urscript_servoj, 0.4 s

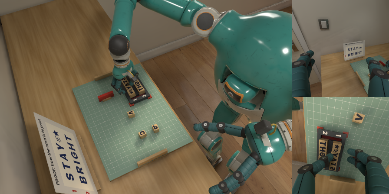R joints 67 98 -45 123 97 -87 47, 385 -366 80, -5 -5 -100, 100 -2 -4, 34, tips 0 -26 145, 12 25 147, -12 25 146. L joints 78 76 -14 130 -109 66 -50, 519 135 383, 77 -54 -35, -58 -82 0, 126, tips 0 75 145, 12 -74 147, -12 -74 147. Torso joints 419. Base. Camera 759 251 904, -38 -49 -78, -75 66 -5
servoj([1.1644, 1.7190, -0.7801, 2.1530, 1.6869, -1.5209, 0.8151]) # right
rq_move(187) # right
set_thumb([0.000, -0.026, 0.145]) # right
set_index([0.012, 0.025, 0.147]) # right
set_middle([-0.012, 0.025, 0.146]) # right
servoj([1.3683, 1.3225, -0.2367, 2.2654, -1.9048, 1.1466, -0.8773]) # left
rq_move(0) # left
set_thumb([0.000, 0.075, 0.145]) # left
set_index([0.012, -0.074, 0.147]) # left
set_middle([-0.012, -0.074, 0.147]) # left
set_torso([0.419])
set_base([0.000, 0.000, 0.0000])

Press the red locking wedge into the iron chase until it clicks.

servoj([1.1956, 1.6862, -0.7948, 1.9666, 1.6769, -1.5296, -0.1009]) # right
rq_move(185) # right
set_thumb([0.000, -0.027, 0.146]) # right
set_middle([-0.012, 0.025, 0.147]) # right
servoj([1.3773, 1.3243, -0.2345, 2.2639, -1.8998, 1.1507, -0.8775]) # left
set_torso([0.418])
set_base([0.000, 0.000, 0.0001])
